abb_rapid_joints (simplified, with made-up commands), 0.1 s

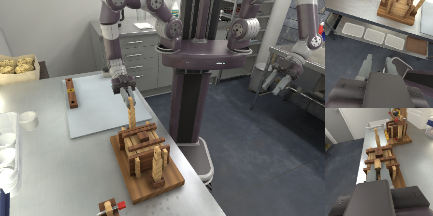R joints 60 40 31 112 -81 -69 -3, 395 -359 204, 86 35 -37, 38 -93 0, 14. L joints 29 2 45 105 61 50 -141, 396 205 273, 31 -59 -75, -89 -46 0, 36. Torso joints 797. Base. Camera 1088 -285 673, -81 7 -58, 5 100 4
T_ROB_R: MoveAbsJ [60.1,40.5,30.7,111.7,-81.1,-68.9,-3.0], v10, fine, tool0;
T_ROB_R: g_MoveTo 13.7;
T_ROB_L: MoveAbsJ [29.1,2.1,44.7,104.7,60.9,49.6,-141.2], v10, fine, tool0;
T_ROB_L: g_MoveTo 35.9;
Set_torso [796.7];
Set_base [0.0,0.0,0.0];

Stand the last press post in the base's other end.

T_ROB_R: MoveAbsJ [60.1,43.0,31.5,109.9,-80.4,-69.0,-4.6], v100, fine, tool0;
T_ROB_R: g_MoveTo 0.2;
